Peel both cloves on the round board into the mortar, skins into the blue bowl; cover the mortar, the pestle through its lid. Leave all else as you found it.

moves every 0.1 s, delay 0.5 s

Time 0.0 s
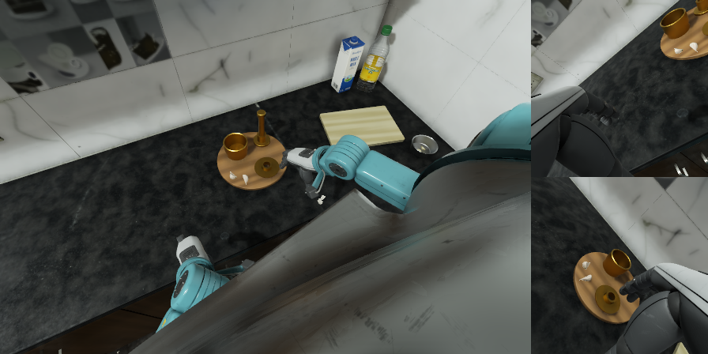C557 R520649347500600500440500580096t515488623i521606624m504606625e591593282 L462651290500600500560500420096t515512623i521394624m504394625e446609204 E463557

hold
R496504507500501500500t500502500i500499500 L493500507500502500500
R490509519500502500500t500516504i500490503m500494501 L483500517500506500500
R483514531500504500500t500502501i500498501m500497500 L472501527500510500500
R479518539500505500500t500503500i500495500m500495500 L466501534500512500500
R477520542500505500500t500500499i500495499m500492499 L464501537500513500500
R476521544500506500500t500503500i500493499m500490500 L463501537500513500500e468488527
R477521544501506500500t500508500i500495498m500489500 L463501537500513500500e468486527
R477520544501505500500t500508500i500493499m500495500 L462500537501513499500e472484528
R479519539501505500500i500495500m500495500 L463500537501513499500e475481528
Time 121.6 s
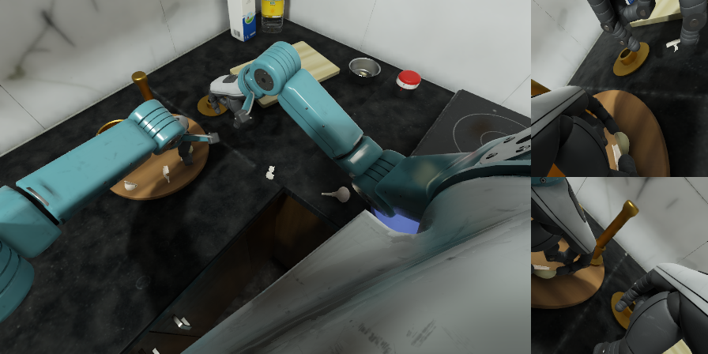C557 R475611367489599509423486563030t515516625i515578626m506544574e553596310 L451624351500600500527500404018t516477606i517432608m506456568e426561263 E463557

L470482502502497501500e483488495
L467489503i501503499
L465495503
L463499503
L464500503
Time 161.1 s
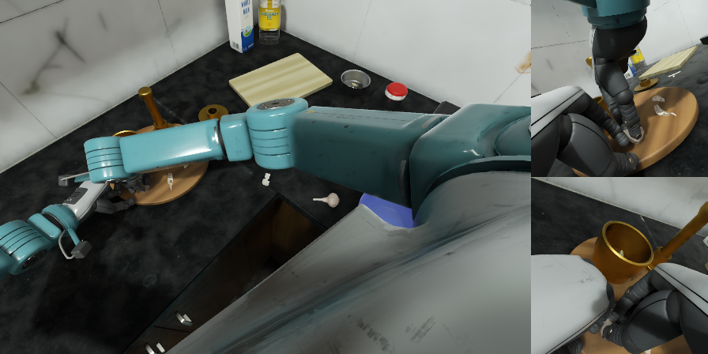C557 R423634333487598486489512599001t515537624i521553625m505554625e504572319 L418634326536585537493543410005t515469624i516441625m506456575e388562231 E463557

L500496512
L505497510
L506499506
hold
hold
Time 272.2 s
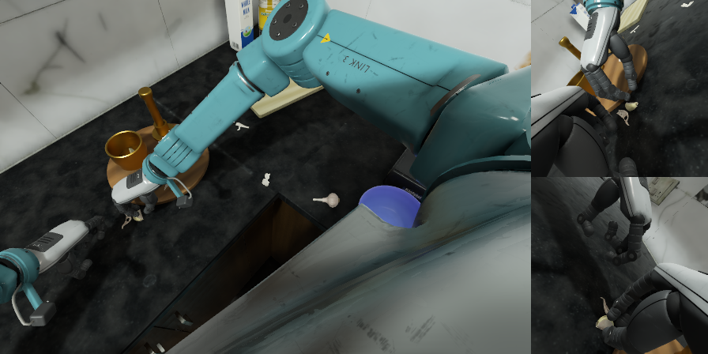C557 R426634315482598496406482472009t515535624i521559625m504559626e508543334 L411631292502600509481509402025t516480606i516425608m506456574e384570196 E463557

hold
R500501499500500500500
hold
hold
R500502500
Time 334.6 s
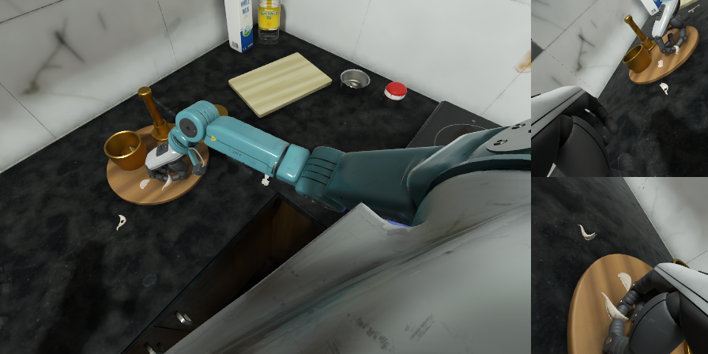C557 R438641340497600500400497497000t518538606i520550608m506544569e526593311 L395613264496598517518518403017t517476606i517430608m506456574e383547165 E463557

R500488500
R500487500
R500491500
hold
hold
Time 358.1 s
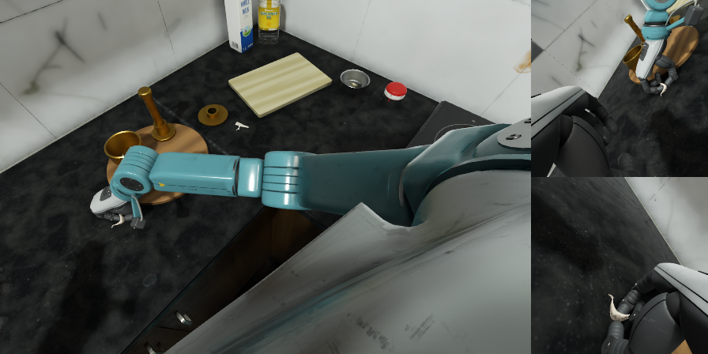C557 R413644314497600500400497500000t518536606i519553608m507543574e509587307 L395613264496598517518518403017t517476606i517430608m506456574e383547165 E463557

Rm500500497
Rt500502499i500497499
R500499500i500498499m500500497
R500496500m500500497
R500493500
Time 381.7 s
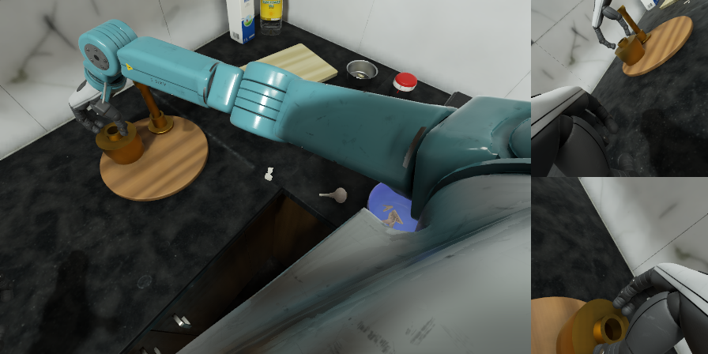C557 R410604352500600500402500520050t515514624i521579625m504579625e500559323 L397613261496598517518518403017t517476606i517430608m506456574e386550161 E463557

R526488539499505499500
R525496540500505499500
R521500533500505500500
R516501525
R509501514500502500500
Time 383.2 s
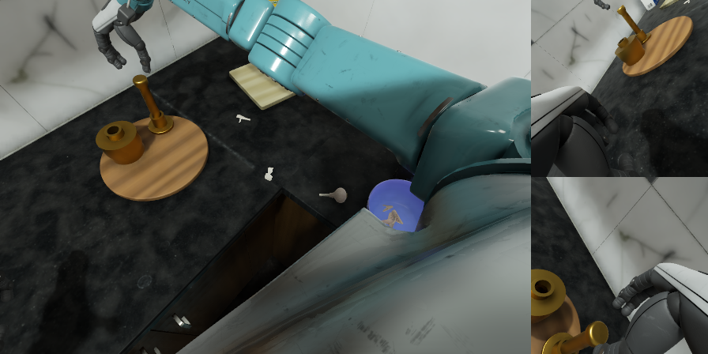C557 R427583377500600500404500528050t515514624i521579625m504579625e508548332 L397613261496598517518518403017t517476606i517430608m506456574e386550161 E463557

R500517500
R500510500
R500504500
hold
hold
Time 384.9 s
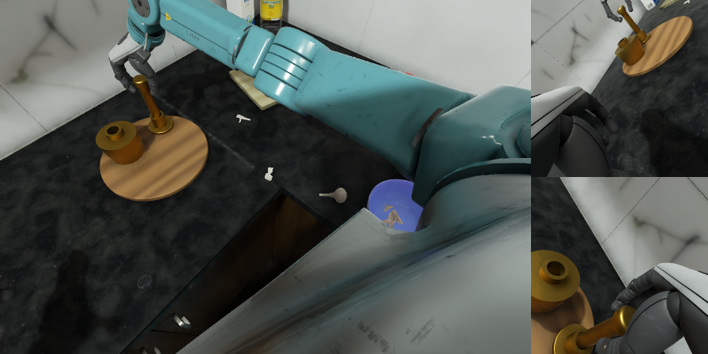C557 R427598376500600500404500528033t515522624i521570625m504570625e509555331 L397613261496598517518518403017t517476606i517430608m506456574e386550161 E463557

Rt500504500i500495500m500495500
Rt499500500i500494500m500499500
Rt500506499i500496499m500498499
Rt501519494i500490496m500494497
Rt503525491i499487494m500492496
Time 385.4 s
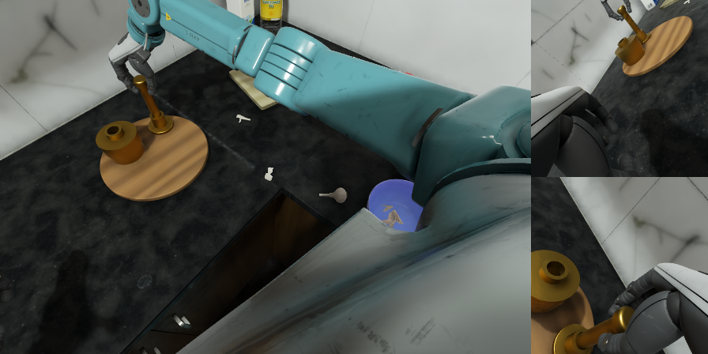C557 R427598376500600500404500528021t515527624i521563625m504563625e509555331 L397613261496598517518518403017t517476606i517430608m506456574e386550161 E463557

hold
Rt502522492i499486494m501490496
hold
hold
hold
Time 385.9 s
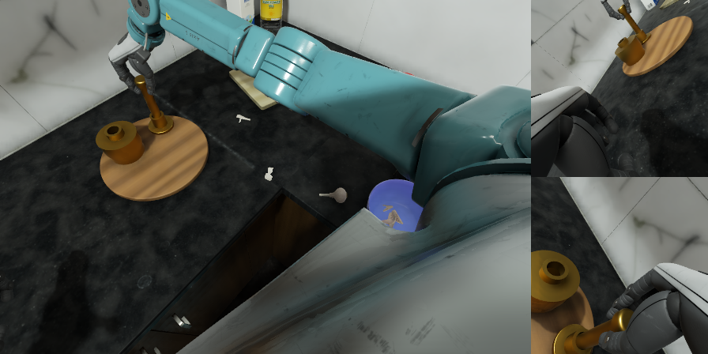C557 R427598376500600500404500528015t515530624i521558625m504561625e509555331 L397613261496598517518518403017t517476606i517430608m506456574e386550161 E463557

R500493500
R500486500
R500480500t502523492
R500479500t503526490i498484494m501488495
R500478500t503529488i498482492m501487494
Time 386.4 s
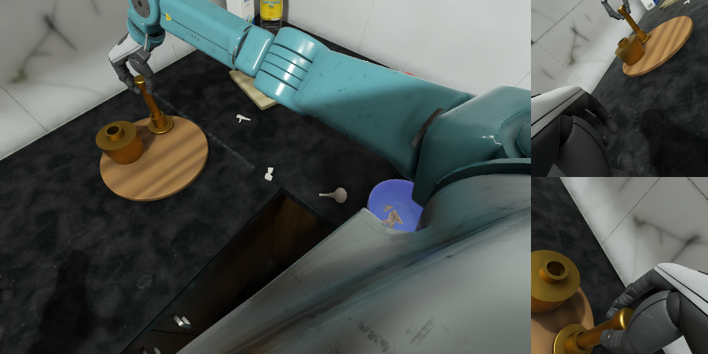C557 R427598376500600500404500528013t515531624i521558625m504561625e509555331 L397613261496598517518518403017t517476606i517430608m506456574e386550161 E463557

R500477499t503530488i499481492m501486494
R500473499
R500469500t503529487i498484492m501485493
R500470500t503529487i496490496m501479490
R500475499t501523490i498491496
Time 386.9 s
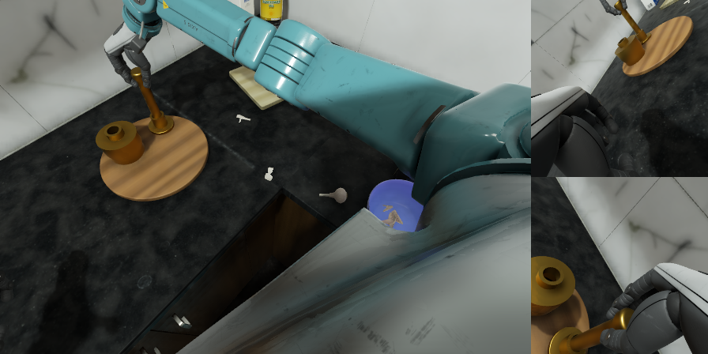C557 R427592376500600501404500528013t515532624i521557625m504561626e509553331 L397613261496598517518517403017t517476606i517430608m506456574e386550161 E463557

Rt504522490i499487494m501494498
R500498500t504522489i497485493m501498500
Rt500494504i496504503m501503505
R500500500t500492506
Rt501494505i498502502
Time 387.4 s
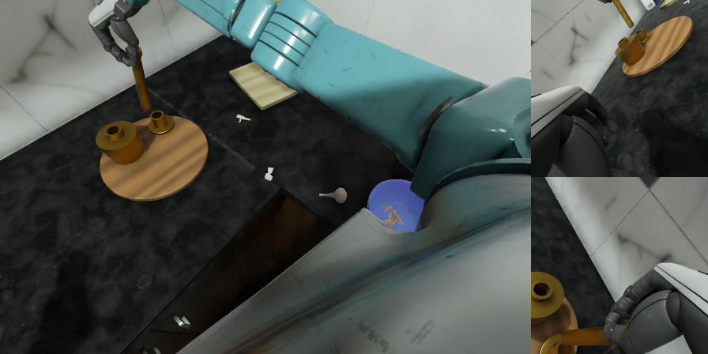C557 R427577376500600501404500528000t514543621i521550623m504548620e508545333 L397613261496598517518518403017t517476606i517430608m506456574e386550161 E463557

Rt502497501i499498499m500501500
Rt502497501i499496499m500499500
Rt501496500i500497499m499500500
hold
hold
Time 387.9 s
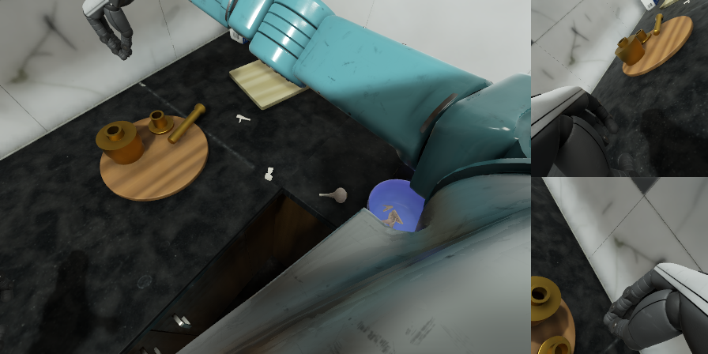C557 R427575376500600500404500528000t514547622i522551625m504550625e508544333 L397613261496598517518518403017t517476606i517430608m506456574e386550161 E463557

Rt501496501i500499500m500501501
hold
Rm500502501
Rt500496500i501500500m499502501
hold
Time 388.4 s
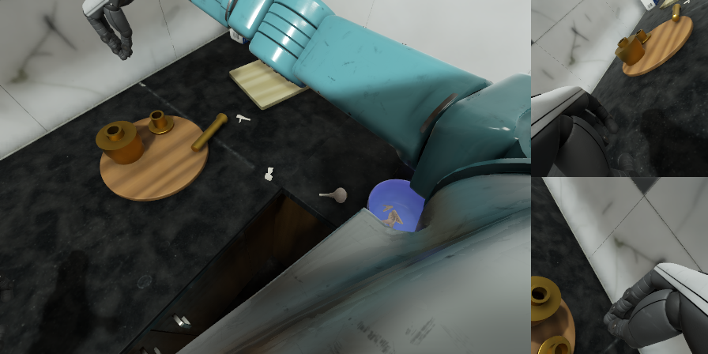C557 R427575376500600500404500528000t513547622i522550625m503549625e508544333 L397613261496598517518518403017t517476606i517430608m506456574e386550161 E463557

Ri500501500
Rt500497501
hold
hold
Ri500499500
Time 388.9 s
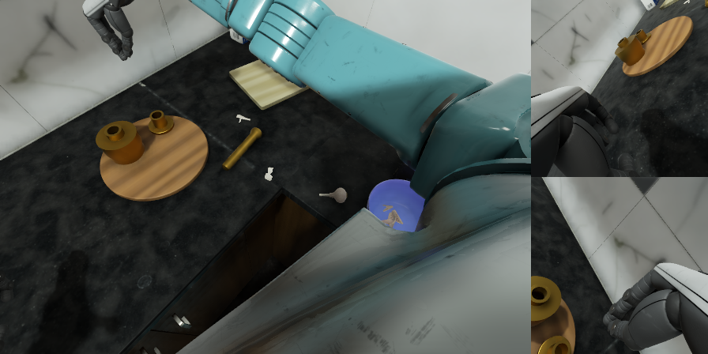C557 R427575376500600500404500528000t513545621i523550625m503550625e508544333 L397613261496598517518518403017t517476606i517430608m506456574e386550161 E463557

Rt502512496i499491497m501496498
Rt504522489i498484492m501491495
Rt504522489i498485492
Rt503512494i502490495m502495497
Rt504504498i505496499m502497499
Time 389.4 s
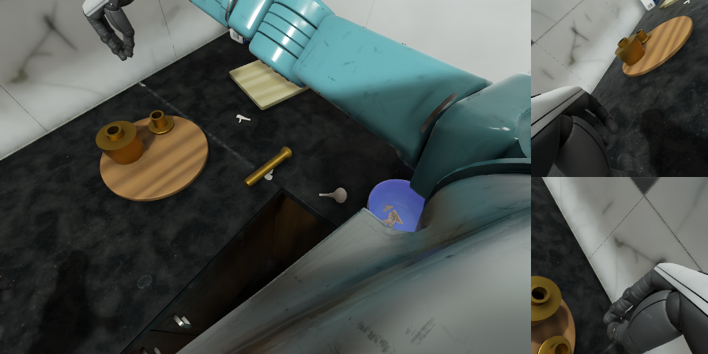C557 R427575376500600500404500528000t513542622i523551626m502551626e508544333 L397613261496598517518518403017t517476606i517430608m506456574e386550161 E463557

Rt503496501i505502502m502500501
Rt500494501i500505502
Ri500503501
Rm500500499
Rt500505498i499495498m500498498
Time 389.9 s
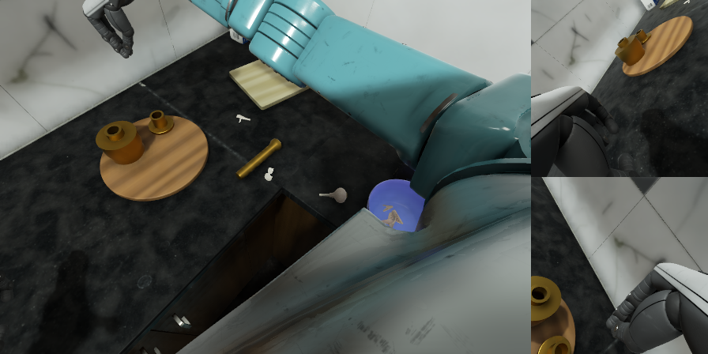C557 R427575376500600500404500528000t512547620i522548624m502550625e508544333 L397613261496598517518518403017t517476606i517430608m506456574e386550161 E463557

Rt502517493i498487494m500494496
Rt503526487i497481490m501490494
Rt502516493i497490495m501493497
Rt501504498i499498499m502496498
R506504498499501501500t500501499i500499500m502497498
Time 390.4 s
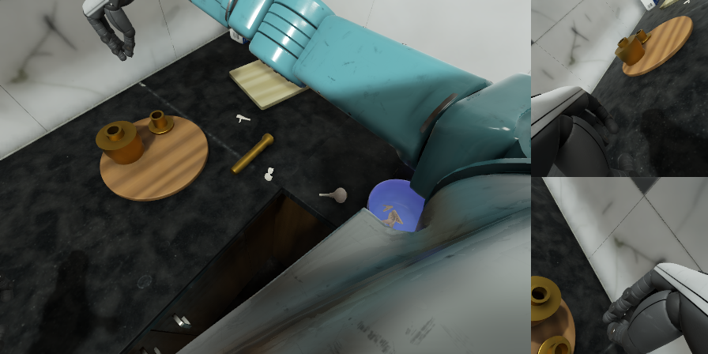C557 R427575376500600500404500528000t513542621i524552626m503550626e508544333 L397613261496598517518518403017t517476606i517430608m506456574e386550161 E463557

R518512494498503502500t499494501i499506502m501501499
R529519489497505502500t498484503i500513503m501507500e530548502
R536522487497506503500t498480504i502516504m500510501e523562489
R539524488497507503500t497481504m500508501e517563479
R541525488496508503500t500488502i500510501m501508500e517557474
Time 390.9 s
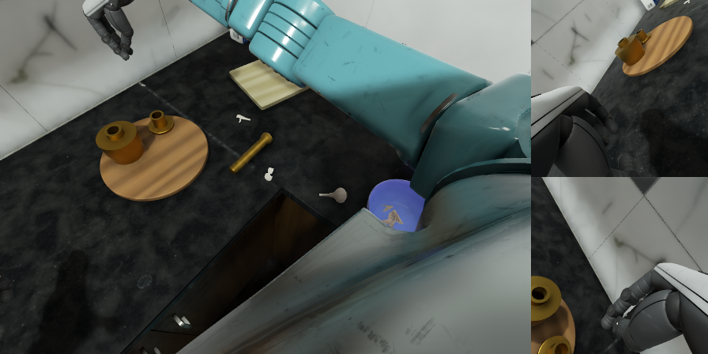C557 R427575376500600500404500528000t514550618i524544623m502550625e509545333 L397613261496598517518518403017t517476606i517430608m506456574e386550161 E463557

R543526487496508503500m501506500e519551472
R544527486496508503500t502495501i498506499m501506500e522545471
R543527486495508503500t502497501m500504500e523540471
R542527486495508503500t502495501i499505499m500505500e524535470
R542527486496508503500t501496501i499505499m500505500e526531469
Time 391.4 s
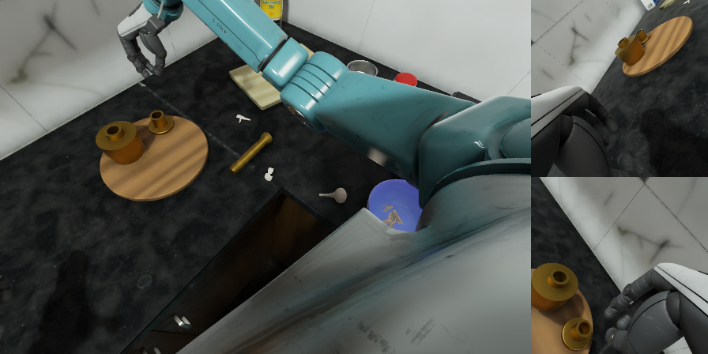C557 R441584371495600497407497536011t511533621i525560627m503559625e520568330 L397613261496598517518518403017t517476606i517430608m506456574e386550161 E463557

R542527486496508503500t501495501i499505500m500506500e528527468
R542527486496507503500t501496501i499504500m500505500e529523468
R542527486496507503500t501495501i500505500m500505500
R541525487496507502500i499503499m500504500
R536522488496507502500t501496500i500504500m500504500
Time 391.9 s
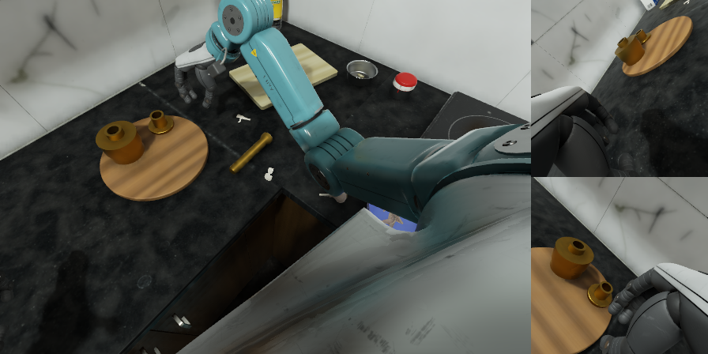C557 R466599363487599490414494551030t514524623i522569626m504568625e535594312 L397613261496598517518517403017t517476606i517430608m506456574e386550161 E463557

R528517491497505502500m500503500
R514510495t500498500i500502500
R504503499499501500500
hold
R500500500
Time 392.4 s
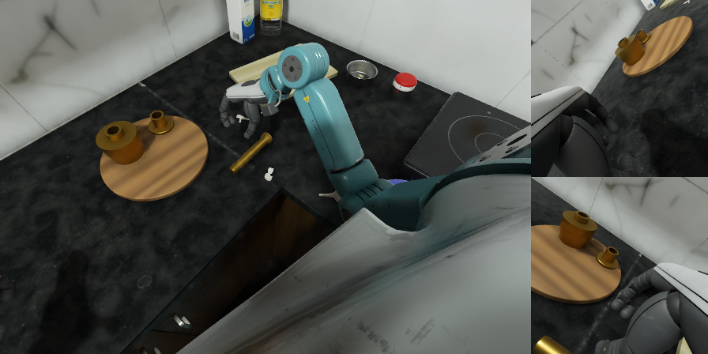C557 R485611356480597487422493562042t515518624i521575625m504575625e547603298 L397613261496598517518518403017t517476606i517430608m506456574e386550161 E463557

R500501500
R500506501
R499513503500499500500
R499518504500498500500
R500519504
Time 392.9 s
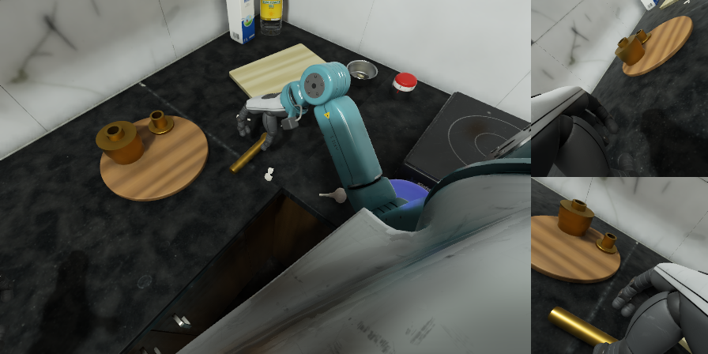C557 R492616354478596485425493566048t515515624i521578625m504578625e552605292 L397613261496598517518517403017t517476606i517430608m506456574e386550161 E463557

R500518502
R500515501
R500513500
R500512500
R500509500
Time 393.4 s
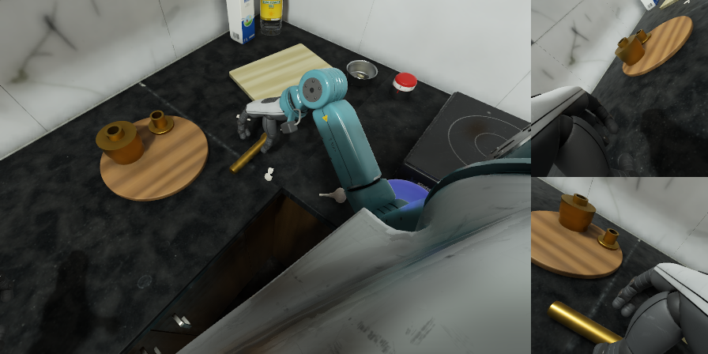C557 R492620355478596484424493565048t515515624i521578625m504578625e553605291 L397613261496598517518518403017t517476606i517430608m506456574e386550161 E463557

hold
hold
Rt500502500i500498500m500498500
Rt500506500i500495500m500495500
hold
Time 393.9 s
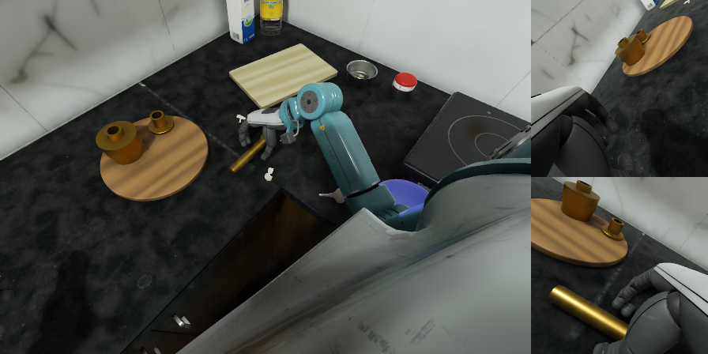C557 R492629355478596484424493565048t515515624i521578625m504578625e553606289 L397613261496598517518518403017t517476606i517430608m506456574e386550161 E463557

Rt500505500i500495500m500495500
Rt500504500i500495500m500495500
Rt500504500i500495500m500495500
Rt500504500i500495500m500495500
Rt500504500i500495500m500495500
Rt500504500i500495500m500495500
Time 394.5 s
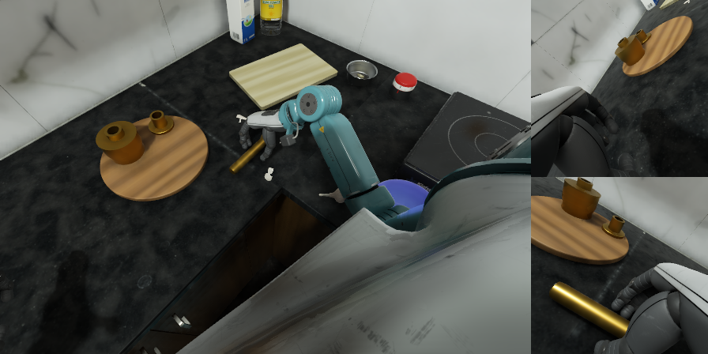C557 R492629356478596484424493565039t515520624i521574625m504574625e553606289 L397613261496598517518518403017t517476606i517430608m506456574e386550161 E463557

Rt500504500i500499500m500495500
Rt500505500i500501500m500495500
Rt500505500m500499500
Rt499500500i500499500m500499500
Rt500507498i500494499m500497499
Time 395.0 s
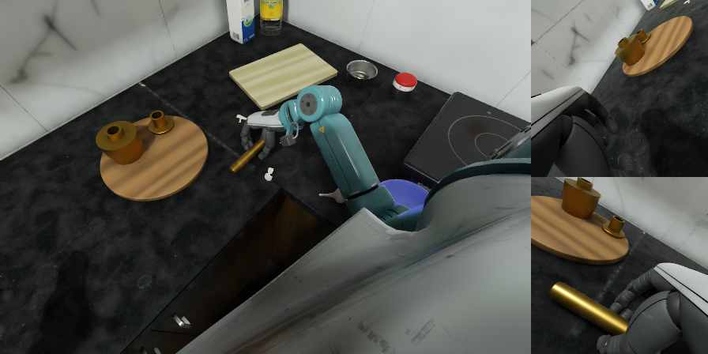C557 R492629356478596484424493565025t515526624i521566625m504566625e553606289 L397613261496598517518518403017t517476606i517430608m506456574e386550161 E463557

Rt501515495i499488497m500493497
Rt502523492i499485495m501491496
hold
Rt502522492i500486495m501491496
Rm500491497
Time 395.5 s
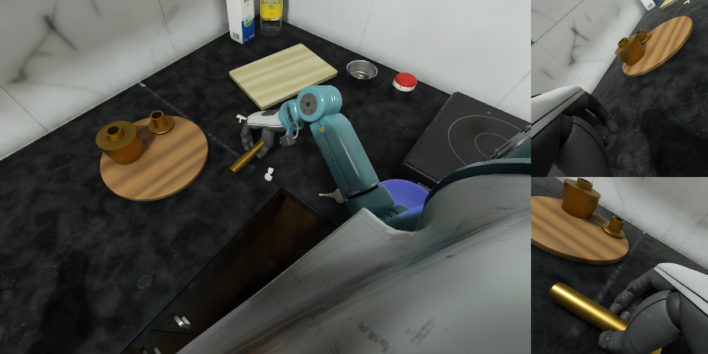C557 R492629356478596484424493565020t515529625i521566626m504563626e553606289 L397613261496598517518518403017t517476606i517430608m506456574e386550161 E463557

hold
hold
R500495500
R500490500
R500486501
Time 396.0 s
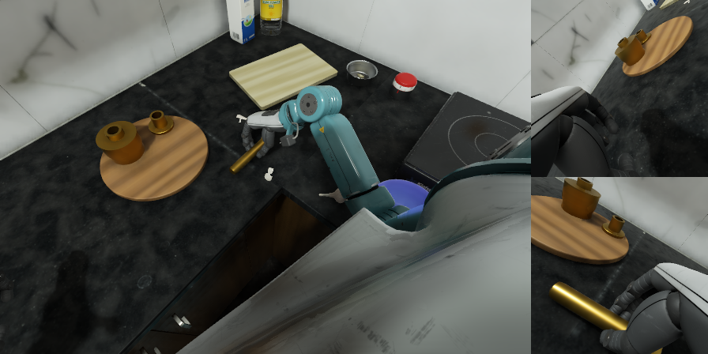C557 R492629356478596484424493565016t515531624i521563625m505562625e553606289 L397613261496598517518518403017t517476606i517430608m506456574e386550161 E463557

R500485500
R500484500
R500485500
R500490500
hold
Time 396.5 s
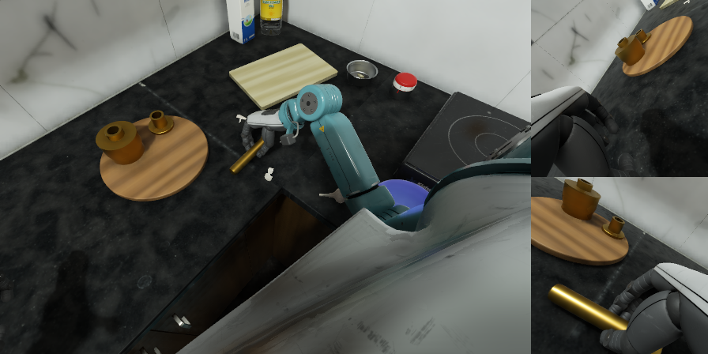C557 R492628355478596484424493565016t515531624i522563625m504561625e553606289 L397613261496598517518517403017t517476606i517430608m506456574e386550161 E463557

hold
R500494500503497500500t504526490i499484494m501490496
R499488499506495500500t504529488i498481493m501489495
R495481498510492501500t504530487
R492477497513490501500i499481492m500488495
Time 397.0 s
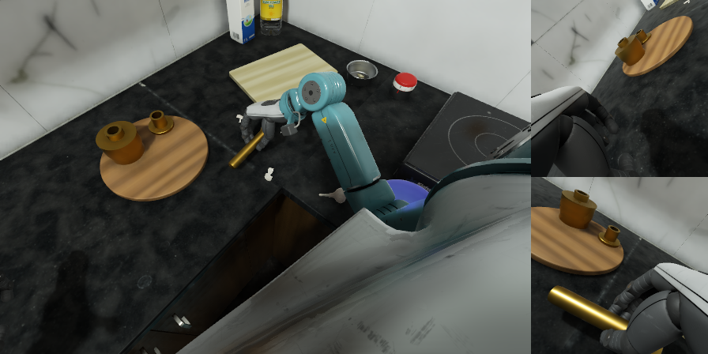C557 R492621355478596485424493565016t515531624i522563625m504561625e552605291 L397613261496598517518517403017t517476606i517430608m506456574e386550161 E463557

R487475498514489501500m500489495
R484476498514489501500
R479477497515489501500
R476478497515489501500
R473479497514489501500
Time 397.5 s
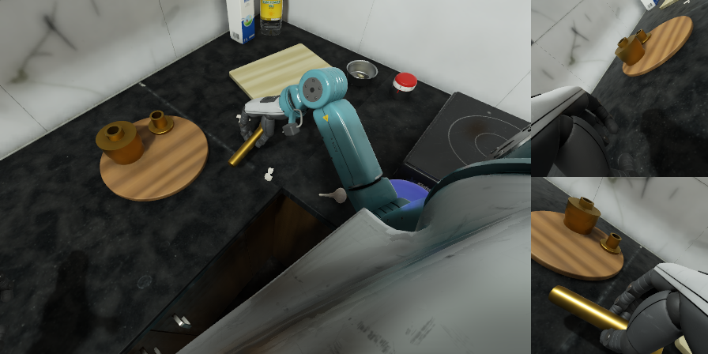C557 R491616355479597493419486557015t516532624i520563625m505561625e554605292 L397613261496598517518517403017t517476606i517430608m506456574e386550161 E463557

R472480497514489501500
R469481497515489501500
R467482497515489501500
R465483496514489501500
R464484496514489501500
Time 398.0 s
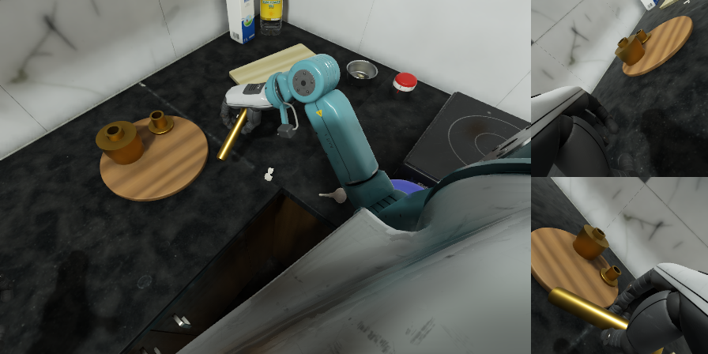C557 R481605355477596515410473534015t516532624i521562625m504561625e551603297 L397613261496598517518517403017t517476606i517430608m506456574e386550161 E463557

R463485497514489501500
R463486497515489501500
R463487497515489501500
R463487497514489501500e489489518
R464488497514489501500e493485523
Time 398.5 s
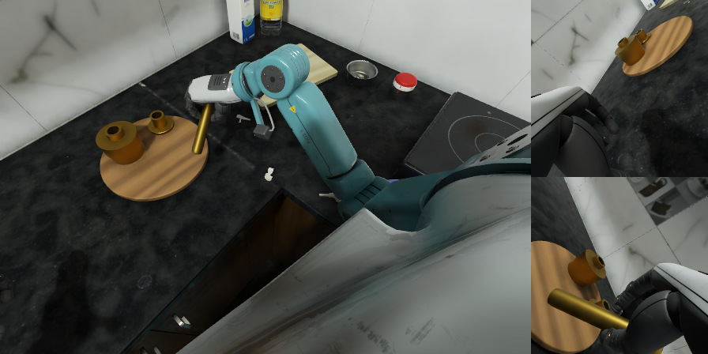C557 R463596354471590534406467508015t516532624i522563625m504561625e543601302 L397613261496598517518517403017t517476606i517430608m506456574e386550161 E463557

R465490498514489501500e490486519
R466491497514489501500e485488512
R467491497515489501500
R469492498515489501500
R471493498514489501500
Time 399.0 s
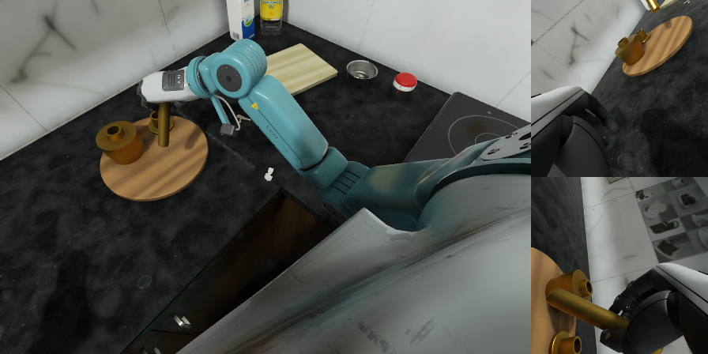C557 R443589354462578550408467480015t516532624i522563625m504561625e535596310 L397613261496598517518517403017t517476606i517430608m506456574e386550161 E463557

R474494498514489500500
R476495498514489500500
R480496499514489501500
R483497499515489501500
R488498500515489501500
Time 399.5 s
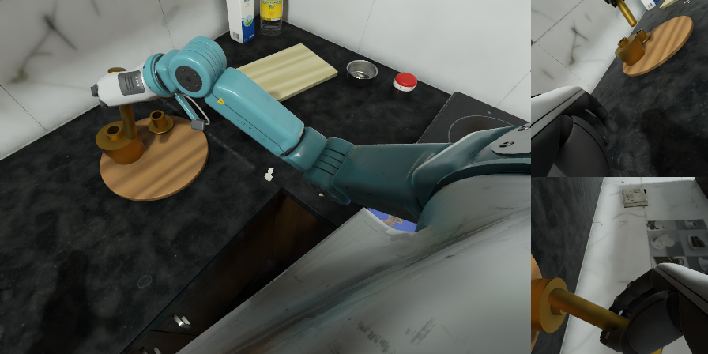C557 R425585353450563560414475455015t516532624i522563625m504560625e527590315 L397613261496598517518517403017t517476606i517430608m506456574e386550161 E463557

R491498500514489501500
R496499500511491500500
R498499499508494500500
R500499500504497500500
hold
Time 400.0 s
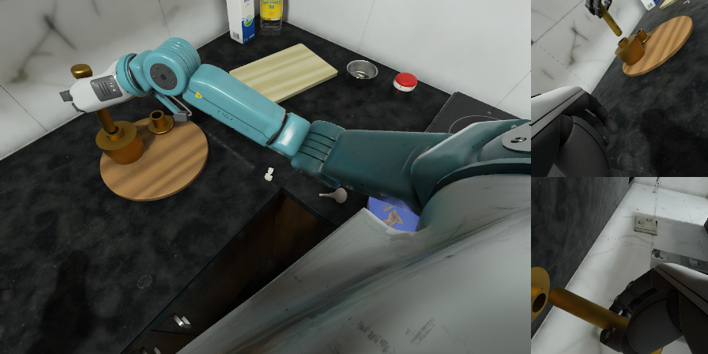C557 R413583353438546563426489434014t516532624i522563625m504560625e524584320 L397613261496598517518517403017t517476606i517430608m506456574e386550161 E463557

hold
hold
R500503500499500498500
R499506502498500495500
R498507503497500494500
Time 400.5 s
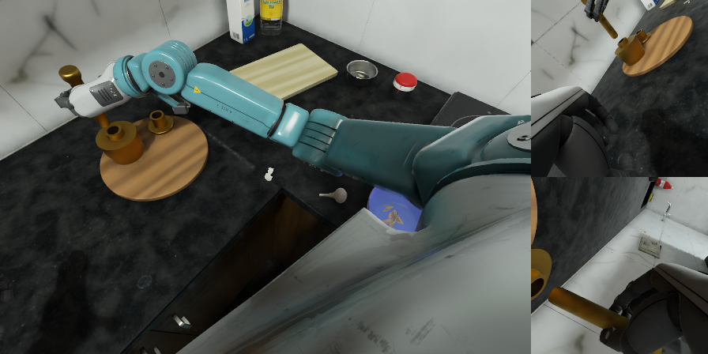C557 R411582353430536562434500425014t517532624i522563625m504560625e524582322 L397613261496598517518517403017t517476606i517430608m506456574e386550161 E463557

R499506503497500494500
R500504501
R500500500499500499500
hold
hold
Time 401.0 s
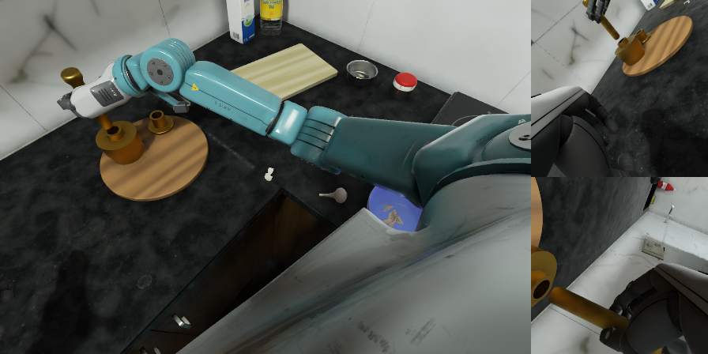C557 R411584354432542560434501425014t517533624i522563625m504560625e523581323 L397613261496598517518517403017t517476606i517430608m506456574e386550161 E463557

hold
R501501500
R501504500
R500506500
R500505500
R500504500
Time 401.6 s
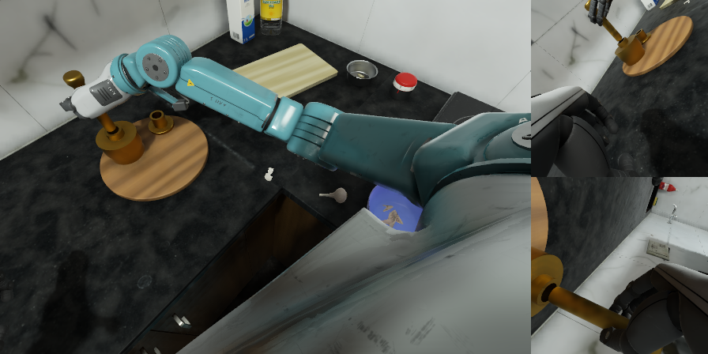C557 R411586354433545559434502425014t517533624i522563625m504560625e522580323 L397613261496598517518517403017t517476606i517430608m506456574e386550161 E463557

R501504500t502528488i498479492
R500505499
R500505499
R500505499
R501505500
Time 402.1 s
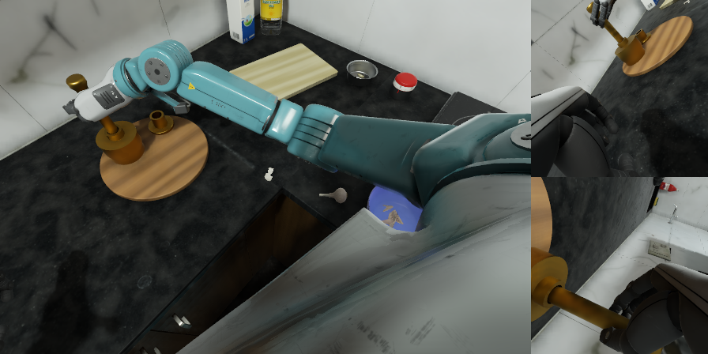C557 R411588354433545559434502425014t517533624i522563625m504560625e522580322 L397613261496598517518517403017t517476606i517430608m506456574e386550161 E463557

R501505500
R500505500
R500505499
R500504499
R500504499
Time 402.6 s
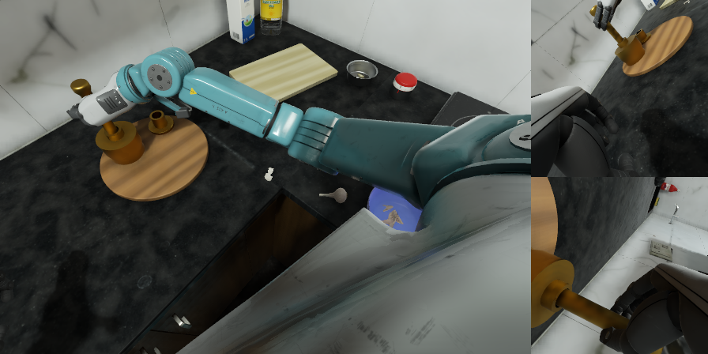C557 R411592354433545559434502425014t517532624i520563625m504560625e522582322 L397613261496598517518517403017t517476606i517430608m506456574e386550161 E463557

R500505500
R500505500
R501505500t501528488
R501505499
R501505499
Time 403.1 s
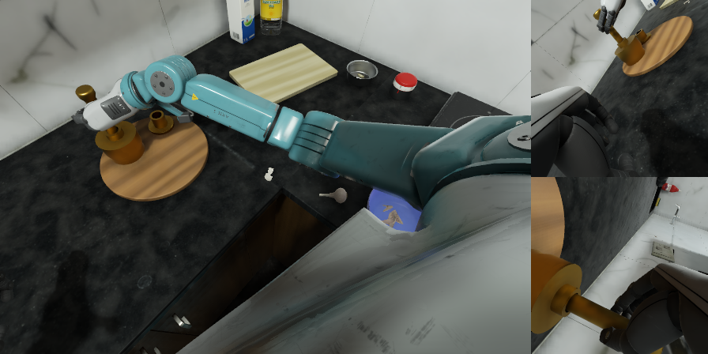C557 R411594354433545560434502425014t517532624i520563625m504560625e523582321 L397613261496598517518517403017t517476606i517430608m506456574e386550161 E463557

R500505500
R500505500
R500505500
R500504499
R500504499t500528488
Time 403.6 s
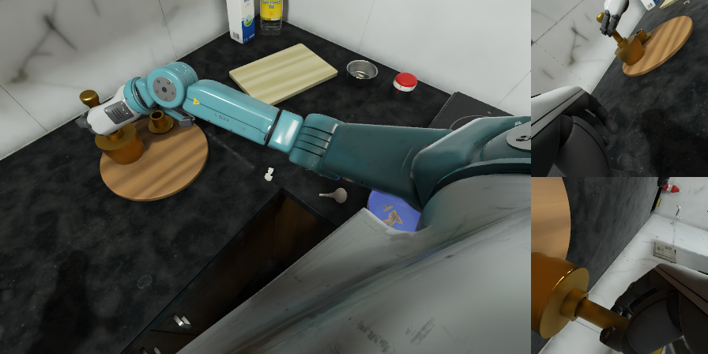C557 R411598354433545559434502425014t517532624i520563625m504560625e523584320 L397613261496598517518517403017t517476606i517430608m506456574e386550161 E463557

R500505500
R501505500
R501505500
R501505500
R500505499
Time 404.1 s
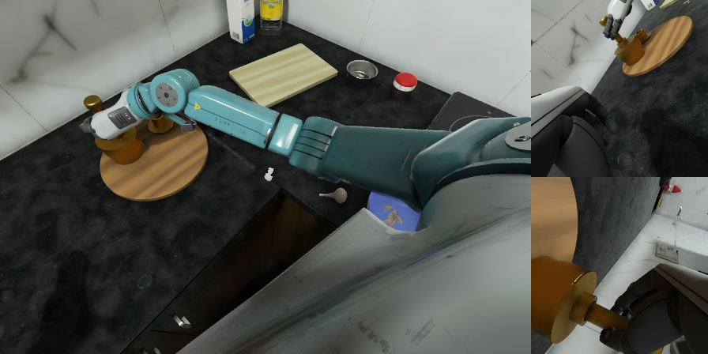C557 R411601354433545559434502425014t517532624i520563625m504560625e523584319 L397613261496598517518517403017t517476606i517430608m506456574e386550161 E463557

R500504499
R500503499
R500499500
hold
hold
